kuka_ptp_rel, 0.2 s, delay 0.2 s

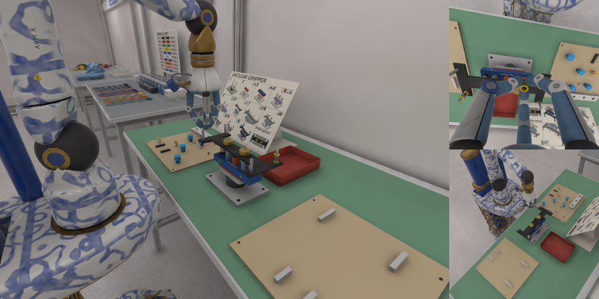R joints 26 -5 21 118 3 67 -74, 379 -16 1056, -1 1 -100, 37 93 1, 7, tips 0 -11 146, 10 5 145, -11 7 146. Torso joints 505. Base. Camera 92 -544 1269, 49 75 -44, 83 -56 -1

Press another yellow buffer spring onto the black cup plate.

PTP_REL {A1 3.00, A2 3.97, A3 -3.84, A4 -4.21, A5 -0.98, A6 0.31, A7 -7.33}
GRIP(0.0)
